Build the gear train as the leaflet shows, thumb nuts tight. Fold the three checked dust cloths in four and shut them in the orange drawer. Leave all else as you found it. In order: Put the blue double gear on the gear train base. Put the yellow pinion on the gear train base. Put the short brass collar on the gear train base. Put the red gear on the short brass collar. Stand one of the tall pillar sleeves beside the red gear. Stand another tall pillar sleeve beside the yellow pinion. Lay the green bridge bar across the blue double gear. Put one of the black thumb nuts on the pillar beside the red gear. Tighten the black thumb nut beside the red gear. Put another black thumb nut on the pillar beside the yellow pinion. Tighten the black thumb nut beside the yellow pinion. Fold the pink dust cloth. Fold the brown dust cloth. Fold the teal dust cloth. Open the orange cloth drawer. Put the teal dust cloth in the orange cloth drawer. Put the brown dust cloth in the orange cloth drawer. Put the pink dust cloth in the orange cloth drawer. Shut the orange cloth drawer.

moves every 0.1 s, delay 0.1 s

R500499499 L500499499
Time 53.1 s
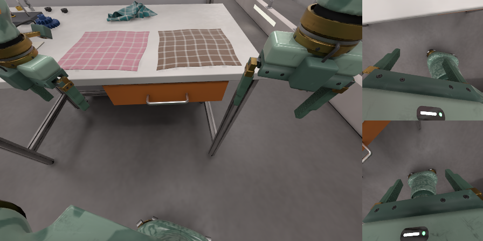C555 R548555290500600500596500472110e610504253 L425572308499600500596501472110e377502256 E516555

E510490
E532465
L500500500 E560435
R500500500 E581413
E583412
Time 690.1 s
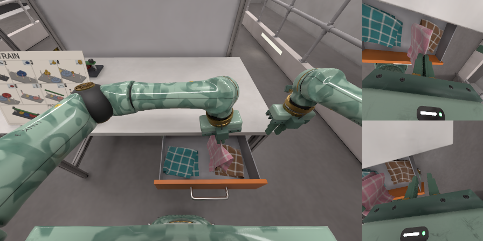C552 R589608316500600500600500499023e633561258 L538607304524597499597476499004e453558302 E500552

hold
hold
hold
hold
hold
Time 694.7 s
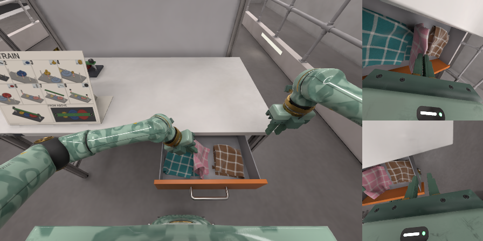C552 R589608316500600500600500499023e633561258 L517634306560580500580440500004e416587282 E500552

hold
hold
hold
hold
L493501500
L487503500
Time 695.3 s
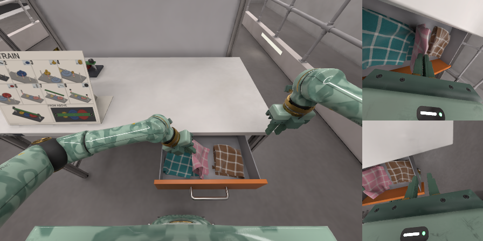C552 R589608316500600500600500499023e633561258 L516635306560580500580440500004e415586282 E500552

L485504500
L485504500
L485504501
L485505501
L486505500
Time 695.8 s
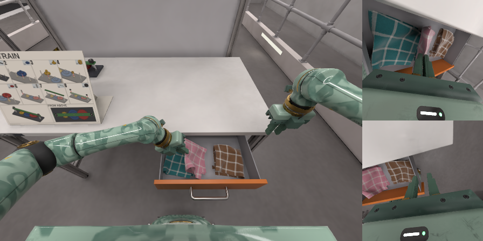C552 R589608316500600500600500499023e633561258 L508637306560580500580440500004e409586279 E500552

L486505500500500501500
L486506500500500502500
L486507500500500502500
L486506500
L487505500500500501500
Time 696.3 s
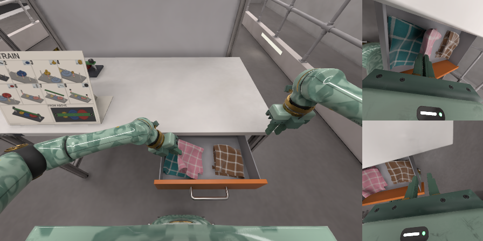C552 R589608316500600500600500499023e633561258 L501640306558581500581442500004e404585276 E500552

L492503500500500501500
L497501500
hold
hold
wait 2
L500503500504506501500
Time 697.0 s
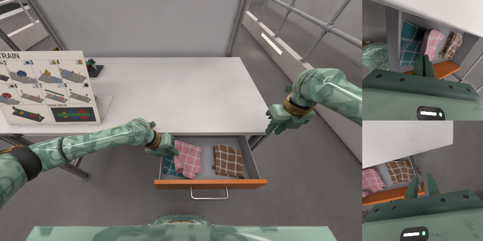C552 R589608316500600500600500499023e633561258 L499641306558582500582442500004e403585275 E500552

L499506500508512503500
L499507500510515504500
L499506500510514504500
L499503500506509502500
hold
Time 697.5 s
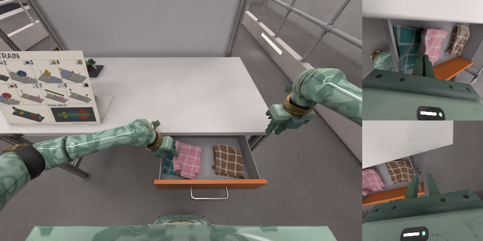C552 R589608316500600500600500499023e633561258 L498644307553585500582449475004e405585277 E500552

L500500500
hold
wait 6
L500499499501500500514
hold
hold
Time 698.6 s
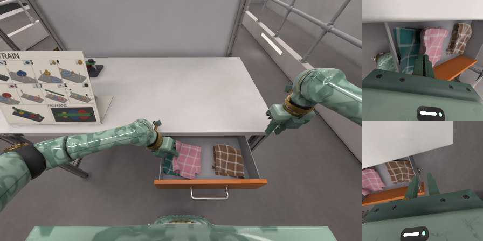C552 R589608316500600500600500499023e633561258 L498644307553585500582449474018e405585277 E500552

hold
hold
L498497500
L495492500
L493488500
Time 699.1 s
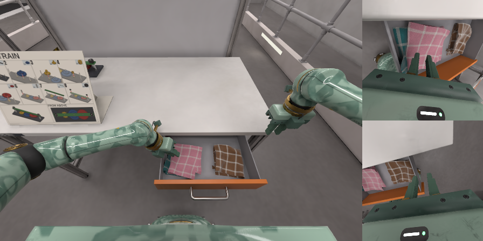C552 R589608316500600500600500499023e633561258 L498644307553585500582449474018e403584277 E500552

L492487499
L492487499
L493487499
L496485496498498504500
L499482489497494511500
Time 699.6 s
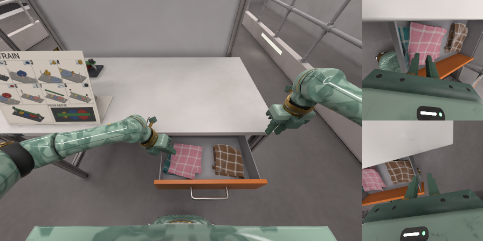C552 R589608316500600500600500499023e633561258 L494637306553585500582449474018e400580277 E500552

L503479483496490515500
L504478482496489516500
L504478482495489516500
L503478482495489517500
L502483487497492513500
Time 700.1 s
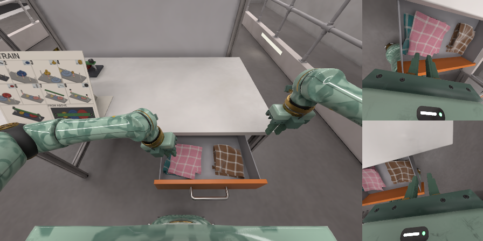C552 R589608316500600500600500499023e633561258 L495626298529596501595471494018e409570289 E500552

hold
L500498498499499502500
hold
hold
hold
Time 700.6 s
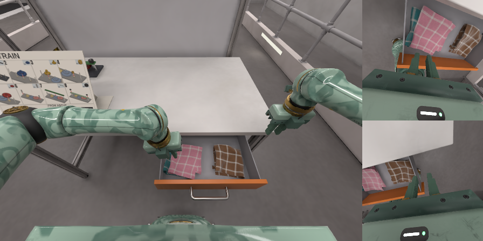C552 R589608316500600500600500499023e633561258 L495623296520598500598480499018e412567292 E500552

hold
hold
B495500500
L500500499 B483500500
R500499498500500500500 B467500500
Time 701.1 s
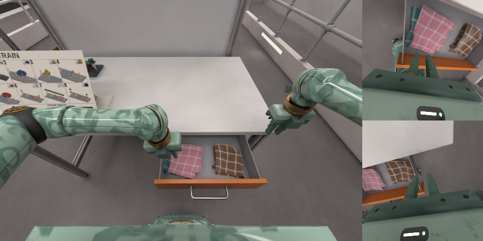C552 R589608315500600500600500499023e633561257 L495623296520598500598480499018e412567291 E500552

B454500501
B446500501
B446500501
B451500500
B462500500
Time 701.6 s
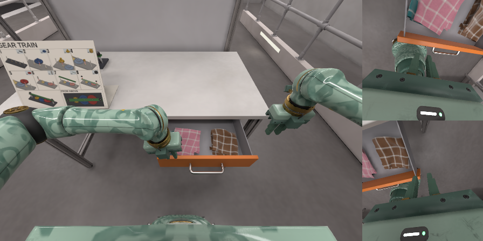C552 R589608316500600500600500499023e633561259 L495623296520598501598480499018e412567293 E500552

B477500500
hold
hold
hold
hold
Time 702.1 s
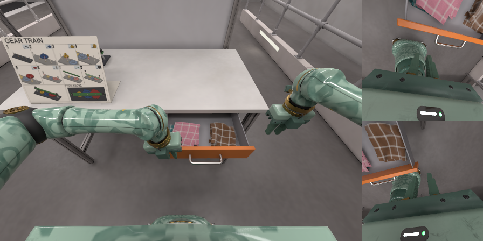C552 R589608316500600500600500499023e633561258 L495623296520598500598480499018e412567292 E500552

hold
hold
hold
L514504498505499499500
L528509496509498498500
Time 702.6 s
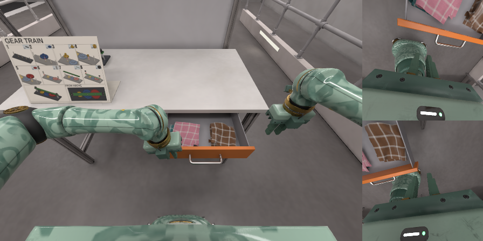C552 R589608316500600500600500499023e633561258 L498623296521598503598479499018e414568293 E500552

L535511494511497498500
L535511495512496498500
L535511495512497498500
L535510494512497498500
L535510494512497498500
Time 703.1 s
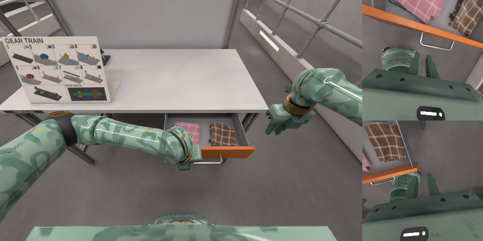C552 R589608316500600500600500499023e633561258 L516629293523594523597476500018e432576295 E500552

L533512495512497498500
L521519498
L508526501503499499500
L500531503501500499500
L499532503
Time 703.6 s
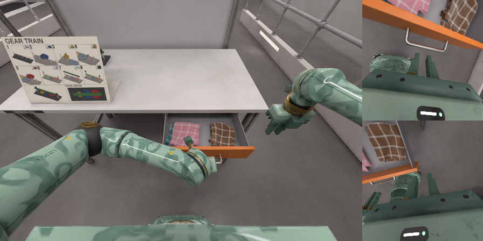C552 R589608316500600500600500499023e633561258 L525640293524591534597475500018e441584291 E500552

L499532503
L499529503
L499518501
L500507500
hold
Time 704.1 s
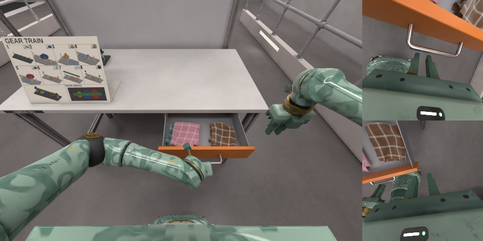C552 R589608316500600500600500499023e633561258 L524652294524591534597474499018e441589287 E500552

hold
hold
L499499503
L499499506
L500499509
L500500509500499499500
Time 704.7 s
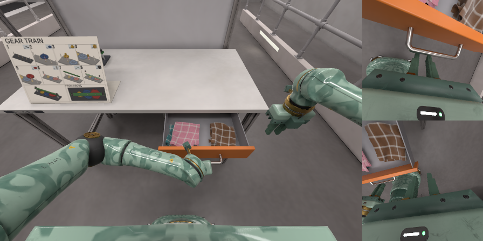C552 R589608316500600500600500499023e633561258 L524652296524591534597474499017e441588288 E500552

L500499511e500494504
L500499512
L500499513
L500499513
L500499518
